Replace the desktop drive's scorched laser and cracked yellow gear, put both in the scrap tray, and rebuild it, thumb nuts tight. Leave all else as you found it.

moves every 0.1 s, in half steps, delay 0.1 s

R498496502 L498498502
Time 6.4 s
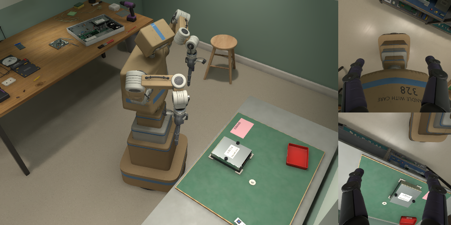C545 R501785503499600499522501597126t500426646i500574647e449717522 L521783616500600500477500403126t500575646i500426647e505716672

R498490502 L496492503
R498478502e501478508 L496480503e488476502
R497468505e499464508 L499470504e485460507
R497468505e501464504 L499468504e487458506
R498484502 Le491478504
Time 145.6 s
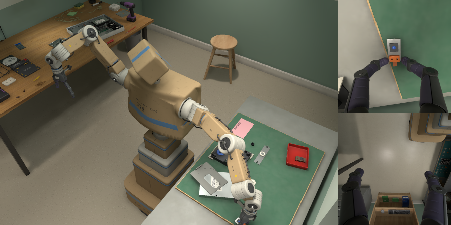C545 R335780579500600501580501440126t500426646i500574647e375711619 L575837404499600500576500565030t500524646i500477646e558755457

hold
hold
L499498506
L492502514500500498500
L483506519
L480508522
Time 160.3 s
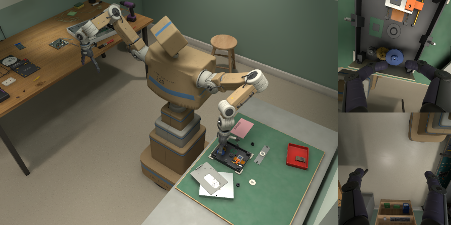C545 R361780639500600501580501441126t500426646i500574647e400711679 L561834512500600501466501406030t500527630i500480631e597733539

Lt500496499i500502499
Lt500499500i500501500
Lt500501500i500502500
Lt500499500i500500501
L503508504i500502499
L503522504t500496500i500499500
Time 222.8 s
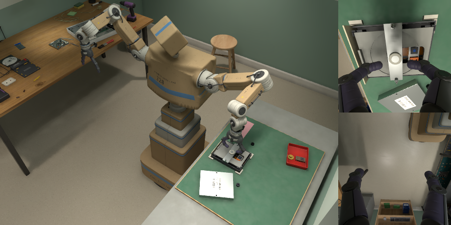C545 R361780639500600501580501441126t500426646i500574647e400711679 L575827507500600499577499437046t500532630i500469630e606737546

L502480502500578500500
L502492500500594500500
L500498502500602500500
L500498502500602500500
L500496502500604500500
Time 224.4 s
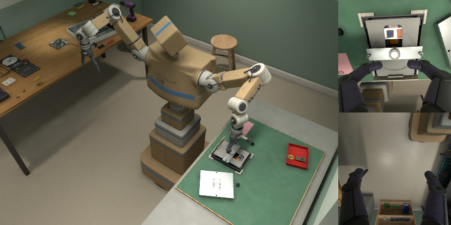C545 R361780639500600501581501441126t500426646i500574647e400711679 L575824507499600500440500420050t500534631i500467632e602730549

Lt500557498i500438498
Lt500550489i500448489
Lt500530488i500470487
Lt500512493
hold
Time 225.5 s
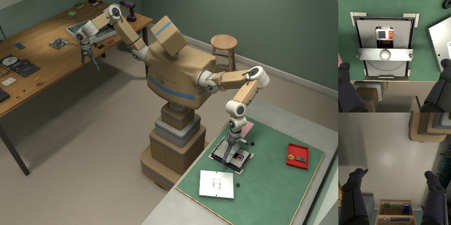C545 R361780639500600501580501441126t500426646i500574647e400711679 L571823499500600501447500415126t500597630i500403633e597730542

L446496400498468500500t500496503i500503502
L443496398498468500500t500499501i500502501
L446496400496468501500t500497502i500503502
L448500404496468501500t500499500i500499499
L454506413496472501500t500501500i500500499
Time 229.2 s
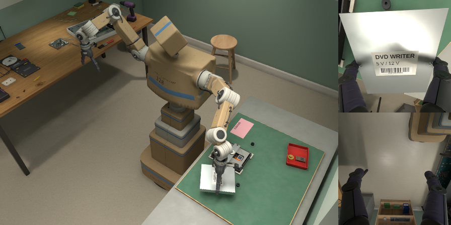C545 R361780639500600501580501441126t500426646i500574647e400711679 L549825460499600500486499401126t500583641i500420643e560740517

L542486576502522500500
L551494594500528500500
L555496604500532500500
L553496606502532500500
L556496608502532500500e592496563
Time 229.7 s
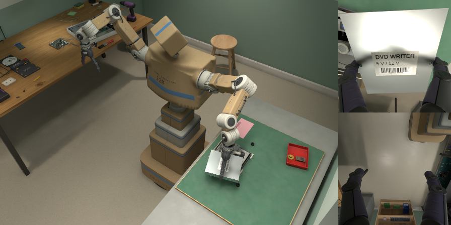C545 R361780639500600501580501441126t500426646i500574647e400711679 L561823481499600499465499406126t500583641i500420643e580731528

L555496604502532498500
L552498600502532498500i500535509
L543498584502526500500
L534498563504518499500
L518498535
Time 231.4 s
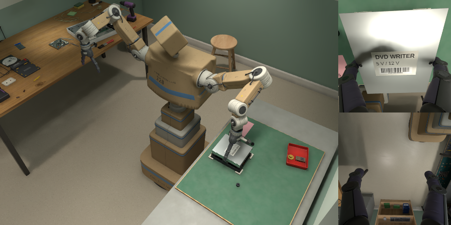C545 R361780639500600501580501441126t500426646i500574647e400711679 L575827507500600500440500420126t500582641i500420643e604733547

L501500504
L501504504
L500508502
L500508502
L500508502
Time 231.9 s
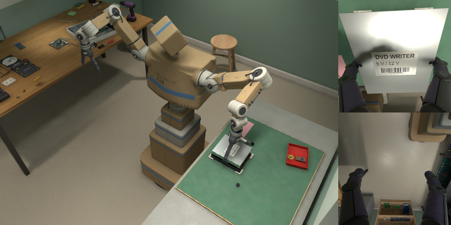C545 R361780639500600501580501441126t500426646i500574647e400711679 L575829507500600500441500419126t500582641i500420643e604734547

L501506504
L501508504
L500506502
L500506502
L500506502
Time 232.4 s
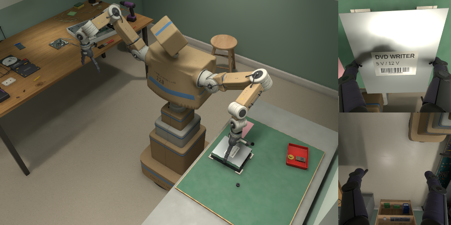C545 R361780639500600501580501441126t500426646i500574647e400711679 L575832507500600500441500419126t500582641i500420643e604735546

L500508502t500476508i500533509
L500506502
L500502502
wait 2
L500500502t500488505i500516506
Lt500501500i500500501
Lt500502499i500498499
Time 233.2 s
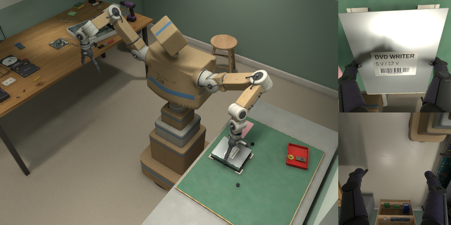C545 R361780639500600501580501441126t500426646i500574647e400711679 L575834507500600500441500419126t500584640i500417642e605737545

L501496504t500504497i500497498
L501476504t500509493i500492494
L500454502t500509492i500490492
L500444502t500506496i500493495
L500450502t500501500i500497498
L500468502
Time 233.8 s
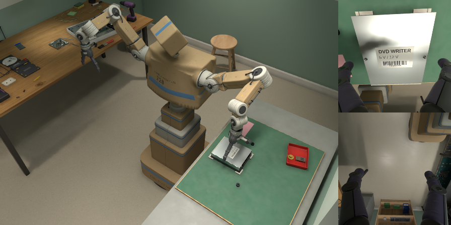C545 R361780639500600501580501441126t500426646i500574647e400711679 L575826507500600500441500419126t500594633i500408635e604733547

hold
hold
hold
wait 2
L502498502
hold
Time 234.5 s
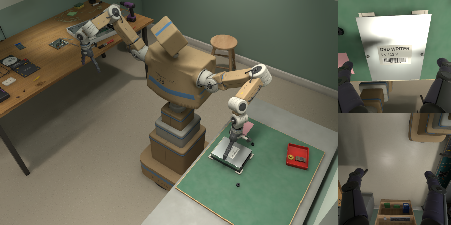C545 R361780639500600501580501441126t500426646i500574647e400711679 L575824507500600500441500419126t500593634i500408635e603731549

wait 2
Lt500499501i500501501
Lt500495504i500505504
Lt500489508i500512508
Lt500485510i500516510
Lt500487508i500514509
Li500509505
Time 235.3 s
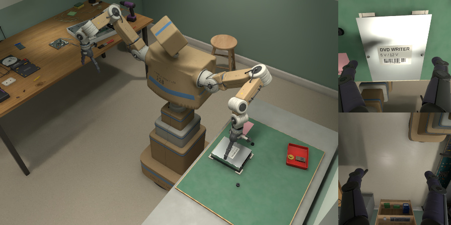C545 R361780639500600501580501441126t500426646i500574647e400711679 L575824507500600500441500419126t500585640i500415640e603731549

hold
hold
hold
L510496508500484500500t500488500i500512500
L519496515500466500500
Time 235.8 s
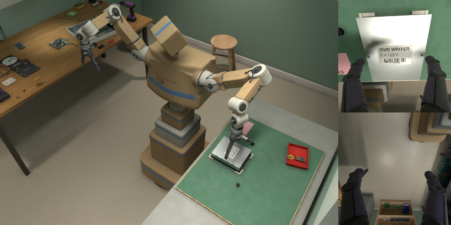C545 R361780639500600501580501441126t500426646i500574647e400711679 L575824507500600500441500419126t500574646i500427647e603731549

L532496523500442500500t500490499i500511499
L543498527500424500500t500494499i500510499
L548498532500412500500t500494500i500511500
L551498534500408500500t500494500i500512500
L551496536500406500500t500494500i500513500
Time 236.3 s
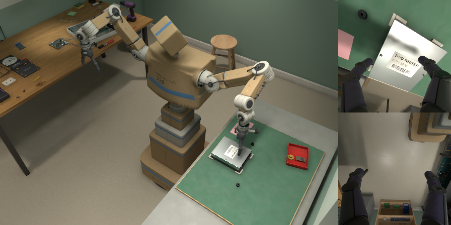C545 R361780639500600501580501441126t500426646i500574647e400711679 L585824513499600500498500400095t500558646i500446646e608732557

L551496534500406500500t500493500i500512500
L551496534502406500500t500492500i500512500
L553498533502404500500t500492500i500512500
L553498533502404500500t500492500i500512500
L553498533500406498500t500492500i500512500
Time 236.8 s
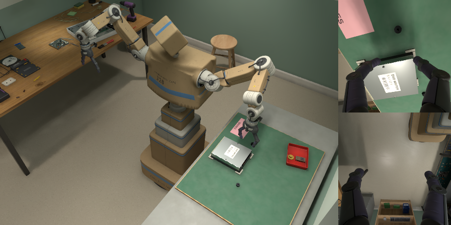C545 R361780639500600501580501441126t500426646i500574647e400711679 L598824521499600500573500432066t500547646i500464646e613732569

L548502532500412498500t500492500i500511500
L542512529500422500500t500489500i500505500
L530534521500442500500t500488500i500504500
L521548515502464500500t500488500
L510540508502482498500t500498499i500505499
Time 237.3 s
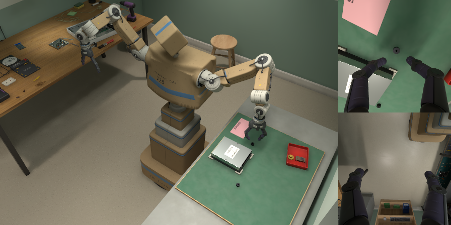C545 R361780639500600501580501441126t500426646i500574647e400711679 L608829528499600499600500492039t500531646i500475647e616735577

L503516504500494498500t500492498i500515496
L498502502t500496499i500504499
Lt500489498i500510497
Lt500500501i500492502
hold
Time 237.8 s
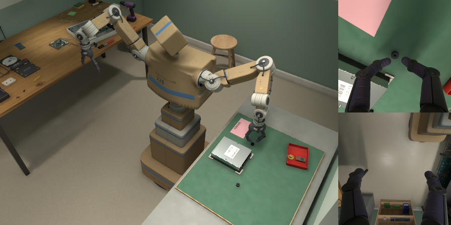C545 R361780639500600501580501441126t500426646i500574647e400711679 L609833528500600500600500497018t500521644i500486644e617737576

L500500502
L502516502
L502532502
L501532504
L500522502
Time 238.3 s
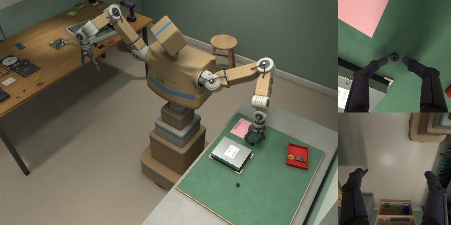C545 R361780639500600501581501441126t500426646i500574647e400711679 L609837528500600500600500496030t500524646i500477646e618739575

L500510502
hold
hold
hold
Lt500495500i500504500
hold
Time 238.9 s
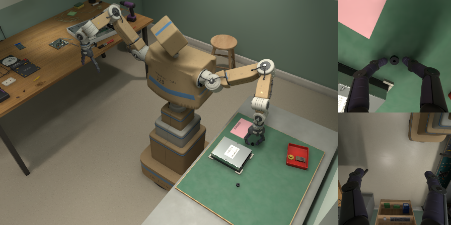C545 R361780639500600501580501441126t500426646i500574647e400711679 L609840528500600499600500496030t500524646i500477646e619741574

Lt500495500i500504500
Lt500495500i500504500
Lt500495500i500504500
Lt500495500i500504500
Lt500499500i500501500
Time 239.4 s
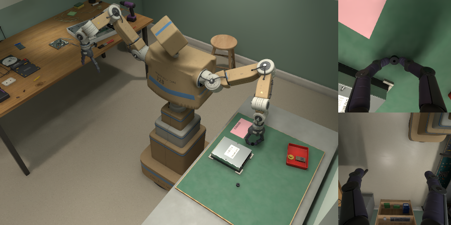C545 R361780639500600501580501441126t500426646i500574647e400711679 L609839528500600499600500496017t500516646i500482647e619741574

Lt500496498i500507498
Lt500492496i500513495
Lt500489495i500516493
L500488502t500490496
L500470502i500515494
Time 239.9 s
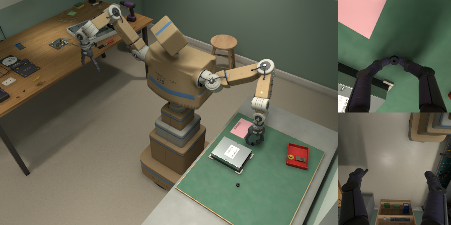C545 R361780639500600501580501441126t500426646i500574647e400711679 L609839528500600500600500496014t500515645i500484646e619741574

L500444502
L500418502t500490496
L494414501500490500500
L486432499500470500500
L474460492500444502500
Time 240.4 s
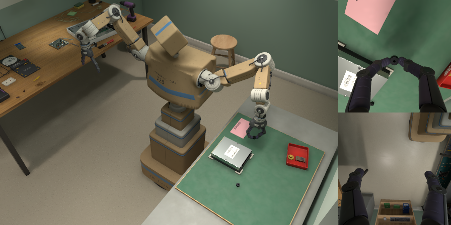C545 R361780639500600501580501441126t500426646i500574647e400711679 L609823528501600499600499501014t500515645i500484646e615733578

L459480489500416502500
L451494486500400502500
L447498485500390500500
L447498485500388500500
L446498483500384500500e489494461
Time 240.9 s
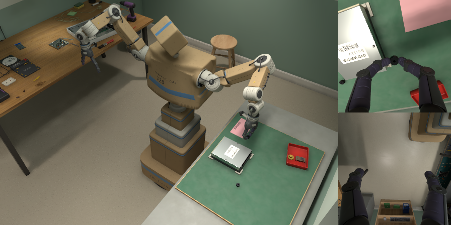C545 R361780639500600501580501441126t500426646i500574647e400711679 L597820525501600500569499572014t500515645i500484646e615733574

L451498484500392502500e485490464
L453498488498400502500
L464498490498424502500
L477498494500450502500
L489498498500476500500
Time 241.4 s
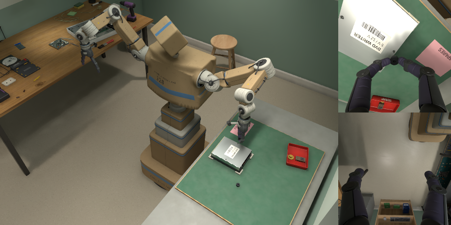C545 R361780639500600501581501441126t500426646i500574647e400711679 L586820521501600500494500600014t500515645i500485646e612733565

L496498503498490500500
hold
L502496502
hold
hold
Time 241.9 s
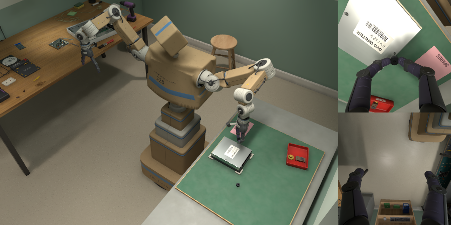C545 R361780639500600501580501441126t500426646i500574647e400711679 L585820521501600500487500599014t500515645i500485646e612733564

L500510502500488500500
L501522504500476500500
L500526502500472500500
L500524502500476500500
L500518502500490500500
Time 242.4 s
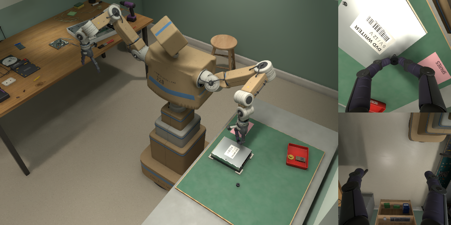C545 R361780639500600501580501441126t500426646i500574647e400711679 L585825521501600500472500596014t500515645i500485646e613735563

L500510502500506500500
L500506502500528500500
L500504502500552500500
L500502502498584500500
L502498502498606500500
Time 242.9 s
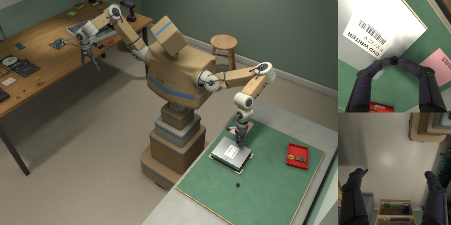C545 R361780639500600501580501441126t500426646i500574647e400711679 L585827521501600501488499599013t500515645i500485646e613737561

L502498502500616500500
L502498502500620500500
L502498502500620500500
L502498502500620500500
L502498502500622500500
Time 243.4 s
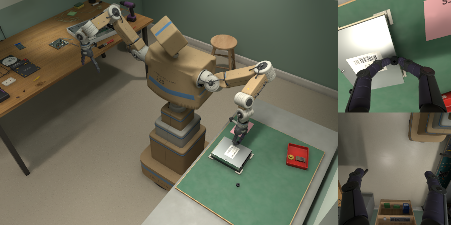C545 R361780639500600501580501441126t500426646i500574647e400711679 L585827521500600499583500556013t500515645i500485646e613735562

L500498502500622500500
L500498502500622500500
L500498500500622500500
L500498502498622500500
L500498502498620500500
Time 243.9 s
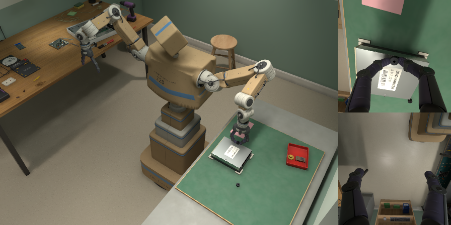C545 R361780639500600501581501441126t500426646i500574647e400711679 L585828521500600500589500455013t500515645i500485646e612734562

L500498502500622500500
L500498502500622500500
L500498502500622500500
L500498502498620500500
L500498502498622500500
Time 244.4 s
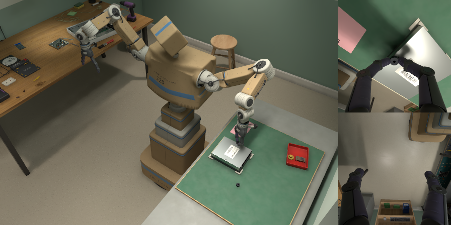C545 R361780639500600501580501441126t500426646i500574647e400711679 L585828521499600500503500400013t500515645i500485646e611732562

L500498502500620500500
L500498502500622500500
L502498502500620500500
L502498502498622500500
L502498502498622500500
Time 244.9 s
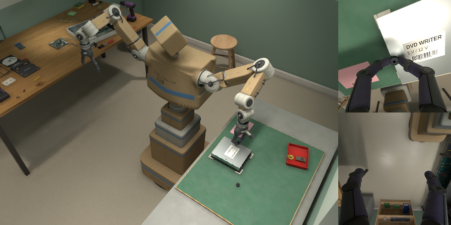C545 R361780639500600501580501441126t500426646i500574647e400711679 L585828521500600501414500449013t500515645i500485646e610731562

L502498502500618500500
L502498502500620500500
L502498502500622500500
L502498502498614500500
L502498502500574500500
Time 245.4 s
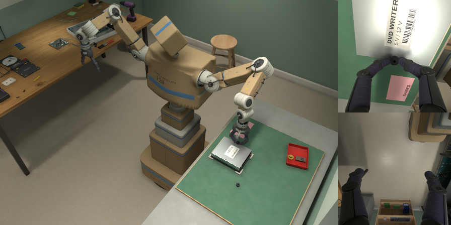C545 R361780639500600501580501441126t500426646i500574647e400711679 L585828521500600501413500549013t500515645i500485646e608729561

L502498502500532500500
hold
hold
L502496502500496500500t500492497i500511496
L502496502500488500500t500497499i500504499
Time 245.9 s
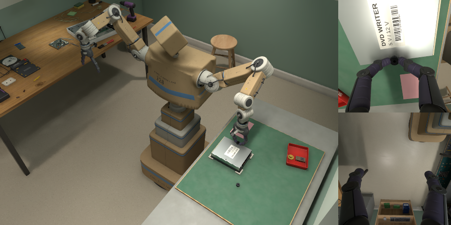C545 R361780639500600501580501441126t500426646i500574647e400711679 L585828521501600501426500568013t500515645i500485646e608728561

L502496502500456500500t500501500i500499500
L502496502500420500500t500503500i500497500
L500496502500394500500i500497500
L500498500500386500500
L500498500500382500500i500499500
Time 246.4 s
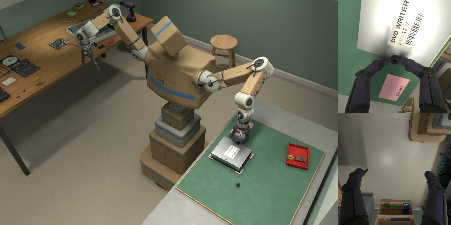C545 R361780639500600501581501441126t500426646i500574647e400711679 L585827521500600501401500515020t500519646i500482646e608729562

L500498502500380500500t500501500
L501498504500380500500
L500498502500378498500
L500498502500380498500t500501500i500499500
L500498502500378500500
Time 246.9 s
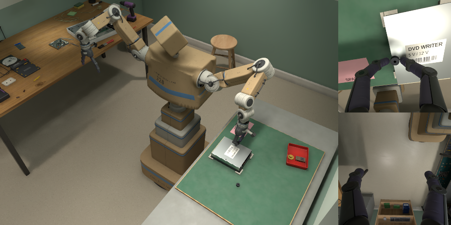C545 R361780639500600501580501441126t500426646i500574647e400711679 L585827521499600501431500428021t500520646i500482646e610731562

L500498502500378500500t500501500i500498500
L500496502500380500500
L500496502500380500500
L500498502500380500500
L500498502500378500500
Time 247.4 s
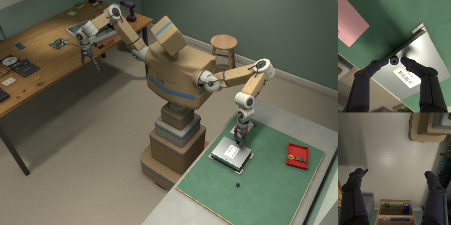C545 R361780639500600501580501441126t500426646i500574647e400711679 L585827521499600500540500408024t500521646i500480646e611732563

L500498502500380500500
L500498502500378500500
L500498502500378500500
L500496502500378500500
L500496502500376500500
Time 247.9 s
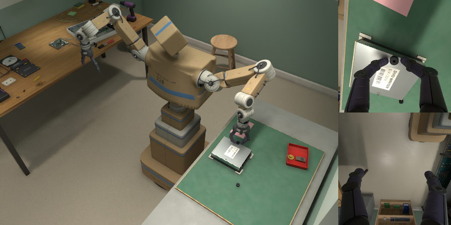C545 R361780639500600501580501441126t500426646i500574647e400711679 L585827521500600499599500490024t500521646i500480646e612734562

L500498502500378500500
L500498502500382500500
L500498502500378500500
L500498502500380500500
L500498502500378500500
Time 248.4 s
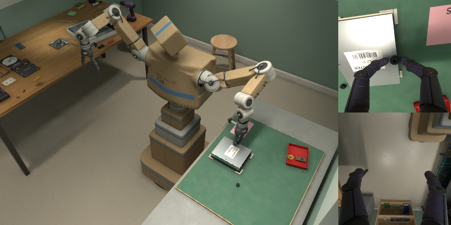C545 R361780639500600501580501441126t500426646i500574647e400711679 L585827521501600500557500582024t500521646i500480646e613735562

L500498502500380500500
L500498502500384500500
L500496502500400500500
L500496502500438500500
L500498502500474500500
